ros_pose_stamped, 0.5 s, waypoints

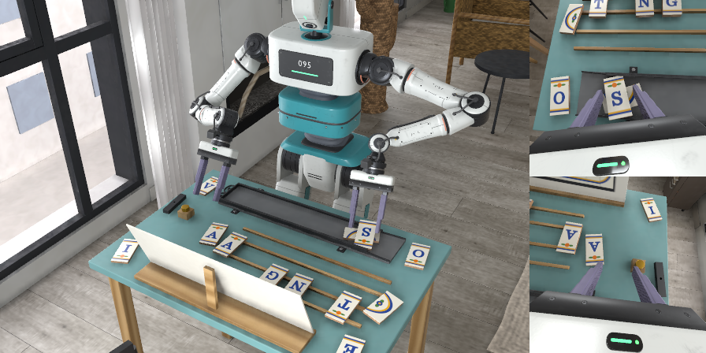R 518 -163 86, 56 0 -83, 0 -100 0, 70. L 385 342 54, 48 9 -87, 18 -98 0, 70. Base. Camera 1787 922 1168, -71 -47 -52, -54 84 -4
right_pose: {position: {x: 0.5178, y: -0.1625, z: 0.0861}, orientation: {x: -0.955, y: 0.001, z: -0.295, w: 0.002}}
right_gripper: {position: 0.0701}
left_pose: {position: {x: 0.3849, y: 0.3416, z: 0.0544}, orientation: {x: -0.964, y: -0.088, z: -0.250, w: 0.022}}
left_gripper: {position: 0.0702}
base: {forward: 0.0000, left: 0.0000, turn_left: 0.000}

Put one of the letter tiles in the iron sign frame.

right_pose: {position: {x: 0.5178, y: -0.1625, z: 0.0860}, orientation: {x: -0.955, y: 0.001, z: -0.295, w: 0.002}}
left_pose: {position: {x: 0.3837, y: 0.3462, z: 0.0356}, orientation: {x: -0.964, y: -0.127, z: -0.230, w: 0.030}}
base: {forward: 0.0000, left: -0.0001, turn_left: 0.000}
